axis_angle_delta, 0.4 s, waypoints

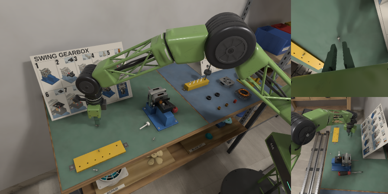R 1045 45 32, -1 0 -100, 26 -97 0, 18. Base. Camera 795 536 680, 7 -74 -67, -98 -16 8

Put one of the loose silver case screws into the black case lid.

position: 1.8 0.5 -1.9; rotation: 0.17 -0.21 -0.96 1.4
base: 0.0 0.0 0.0
